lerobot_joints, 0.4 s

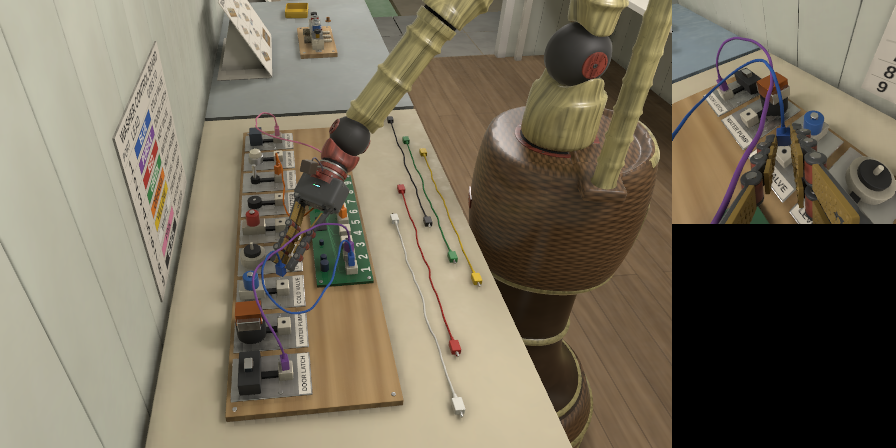R joints -23 -7 97 53 102 35 47, 574 395 89, 34 75 -57, 91 -42 -1, 16. Torso joints 276. Base. Camera 349 1179 807, 13 -78 -62, -99 -15 -1
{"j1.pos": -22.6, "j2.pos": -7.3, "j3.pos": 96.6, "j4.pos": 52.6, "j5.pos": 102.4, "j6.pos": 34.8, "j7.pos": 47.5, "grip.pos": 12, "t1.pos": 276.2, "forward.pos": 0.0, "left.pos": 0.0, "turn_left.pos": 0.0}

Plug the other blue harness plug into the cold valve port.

{"j1.pos": -22.9, "j2.pos": -6.5, "j3.pos": 96.6, "j4.pos": 52.3, "j5.pos": 103.4, "j6.pos": 34.4, "j7.pos": 46.6, "grip.pos": 0, "t1.pos": 276.2, "forward.pos": 0.0, "left.pos": 0.1, "turn_left.pos": 0.0}
